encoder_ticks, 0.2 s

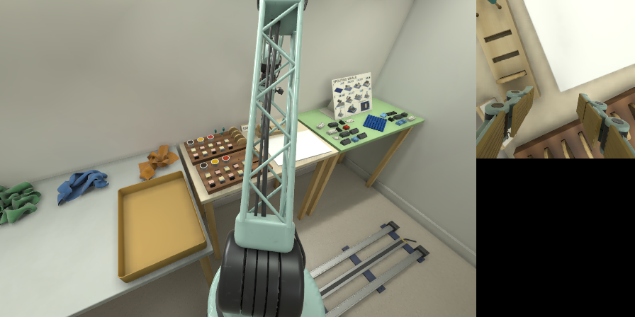R joints 73 46 87 0 49 -88, 285 -828 124, 0 2 -100, -26 96 2, 73. Torso joints 102. Base. Camera 14 134 738, 31 -68 -67, -91 -41 0
2878,2572,3036,2051,2600,1042,73,102,0,0,2048

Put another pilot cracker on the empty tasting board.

2885,2615,2938,2048,2637,853,73,102,0,0,2048
